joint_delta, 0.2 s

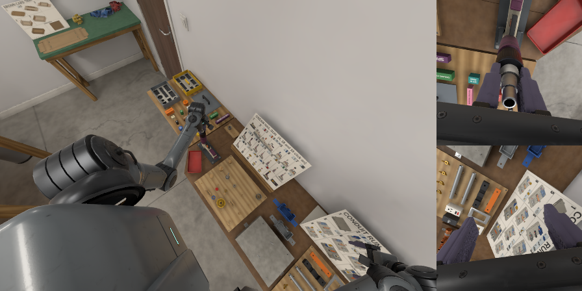R joints 19 10 9 93 16 -114 21, 510 -392 389, 0 0 -100, 74 67 0, 94. L joints 3 3 31 91 13 -96 47, 383 485 247, 0 0 -100, -100 -2 0, 26. Torso joints 746. Base. Camera 195 48 1054, 24 33 -91, 81 -59 0

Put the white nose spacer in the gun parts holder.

L500500500501500500500489 B500500500
